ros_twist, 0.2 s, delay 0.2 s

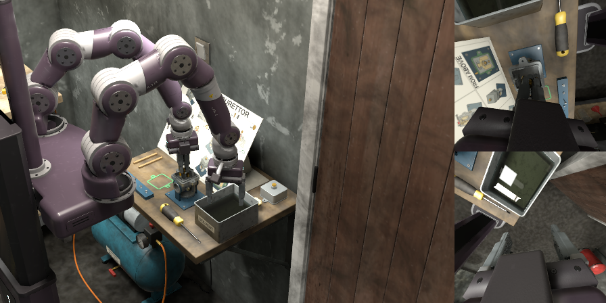R 372 -272 183, 1 0 -100, 70 -71 0, 79. L 418 -1 124, 0 -1 -100, -92 40 -1, 8. Base. Camera -500 -1341 1255, 53 64 -55, 77 -63 0

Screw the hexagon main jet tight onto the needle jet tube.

right_twist: {linear: {x: 0.000, y: 0.000, z: 0.000}, angular: {x: 0.00, y: 0.00, z: 0.00}}
right_gripper: {position: 0.079}
left_twist: {linear: {x: 0.000, y: 0.000, z: -0.001}, angular: {x: 0.00, y: 0.03, z: -2.13}}
left_gripper: {position: 0.000}
cmd_vel: {linear: {x: 0.000, y: 0.000}, angular: {z: 0.00}}
